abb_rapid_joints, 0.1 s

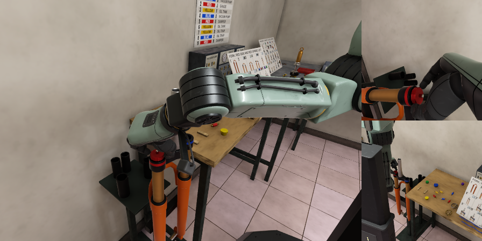R joints -43 5 92 -43 -79 25, 517 206 305, 8 -50 -86, 99 17 -1, 22, tips 19 27 148, 20 85 149, 8 52 82, -13 51 72. Torso joints 819. Base. Camera 300 551 622, 35 -80 -48, -91 -42 3
MoveAbsJ [-43.2,4.6,92.2,-42.6,-79.0,24.5], vmax, fine, tool0;
g_MoveTo 22.2;
Set_thumb [18.7,27.4,148.1];
Set_index [20.1,85.1,149.4];
Set_middle [8.4,52.3,82.0];
Set_ring [-13.3,50.6,72.2];
Set_torso [819.2];
Set_base [0.0,0.0,0.0];

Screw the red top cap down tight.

MoveAbsJ [-40.0,-1.5,99.2,-35.0,-66.7,8.2], vmax, fine, tool0;
g_MoveTo 23.2;
Set_thumb [19.7,26.4,149.1];
Set_middle [7.9,52.3,87.9];
Set_ring [-13.3,49.1,77.6];
